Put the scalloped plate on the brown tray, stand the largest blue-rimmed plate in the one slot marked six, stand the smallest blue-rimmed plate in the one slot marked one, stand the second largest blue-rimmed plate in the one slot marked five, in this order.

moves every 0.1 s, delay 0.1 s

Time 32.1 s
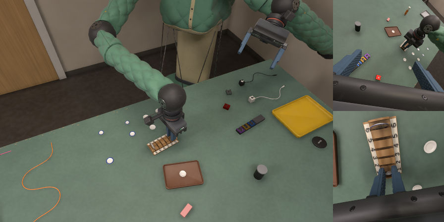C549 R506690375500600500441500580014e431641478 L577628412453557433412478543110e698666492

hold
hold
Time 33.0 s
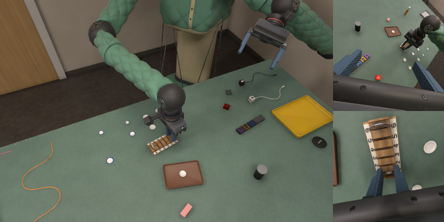C549 R505690375501600500441500580023e431642478 L577628412453557433412478543110e698666492

R486481495492493500500
R476482490487488500500
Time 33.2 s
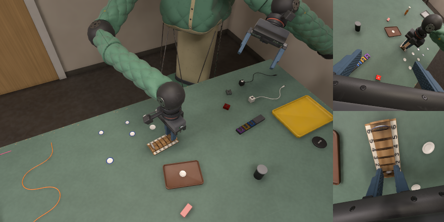C549 R505687374501600498439502580023e430640478 L577628412453557433412478543110e698666492

R467484487483485501500
R465489486482484503500
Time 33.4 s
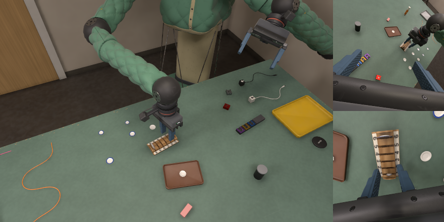C549 R500684372501599489433509574036e424639480 L577628412453557433412478543110e698666491

R464492485480483504500
R464494484480482505500
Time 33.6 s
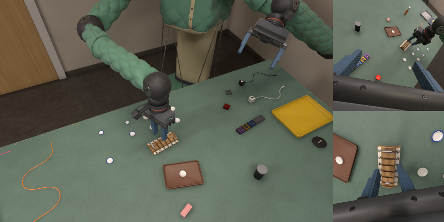C549 R493682369501597477425516564036e417638484 L577628412453557433412478543110e698666492

R464496485480483506500
R463497485480483507500
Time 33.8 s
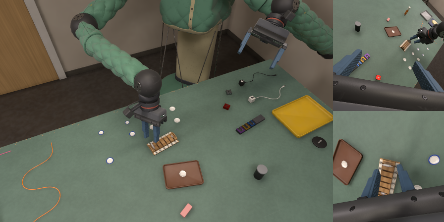C549 R486681366502593464417522551036e409638488 L577628412453557433412478543110e698666492

R463499485479484508500
R463500484479485509500
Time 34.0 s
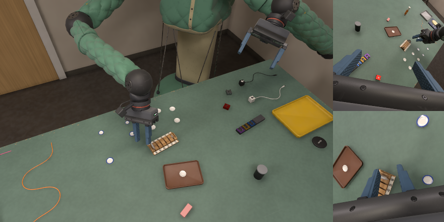C549 R478681362502587451410523537036e403639492 L577628412453557433412478543110e698666492

R464501485479486511500
R464502485480487512500
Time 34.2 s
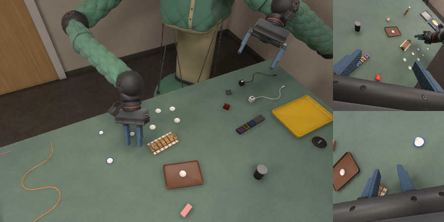C549 R470681359503579439405522523036e397640497 L577628412453557433412478543110e698666492

R466504486481489511500
R468506487482490511500
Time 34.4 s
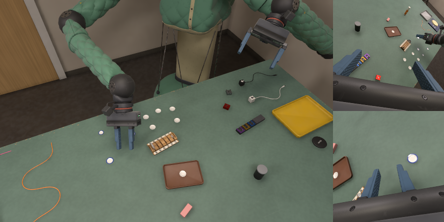C549 R463681355503570428402516511036e392642501 L577628412453557433412478543110e698666492

R474507490485492510500
R479507492488494508500
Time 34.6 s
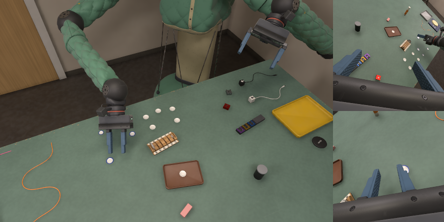C549 R456683352503560420400509502036e389644505 L577628412453557433412478543110e698666492

R488506496492497504500
R494505498496498502500
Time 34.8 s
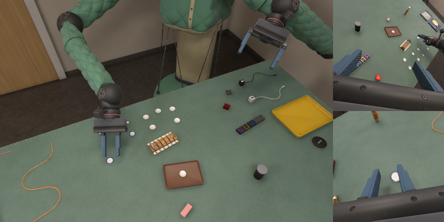C549 R451685350504553416400502497036e387647507 L577628412453557433412478543110e698666492

R498503500498499501500
hold
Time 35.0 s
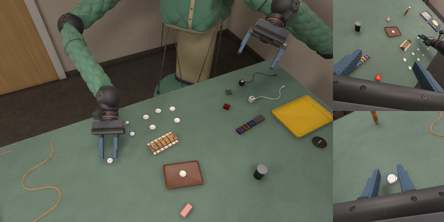C549 R450686349504551414400500496036e387649508 L577628412453557433412478543110e698666492

hold
hold
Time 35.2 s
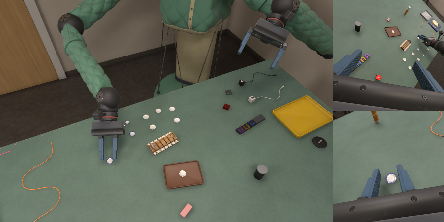C549 R450687349504550414400500495036e387649508 L577628412453557433412478543110e698666492

R499501502
R499505502
